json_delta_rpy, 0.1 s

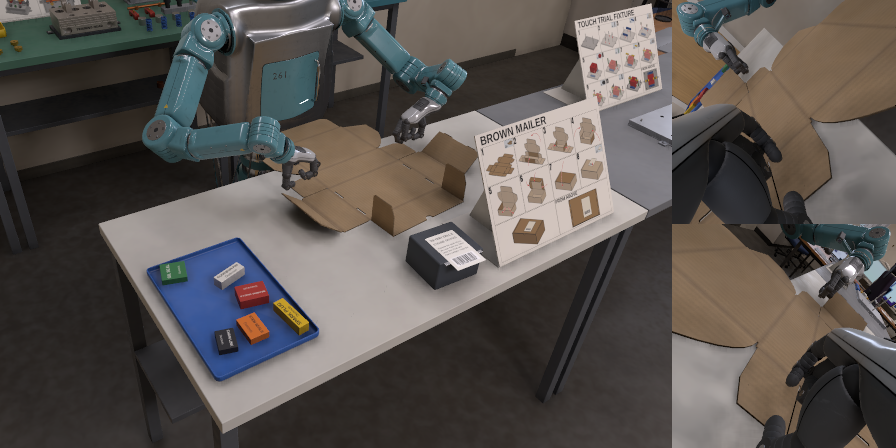R 468 -196 22, 0 9 -100, 0 100 9, 22, tips 16 21 106, 17 72 108, 6 44 74. L 470 183 22, 0 -9 -100, 1 100 -9, 22, tips 17 -21 106, 17 -73 108, 7 -43 75. Base. Camera 1520 -1017 905, -59 54 -60, 64 77 6

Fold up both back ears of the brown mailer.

{"right": {"position": {"x": -0.5, "y": -0.2, "z": -6.3}}, "left": {"position": {"x": -0.2, "y": -0.7, "z": -6.2}}}
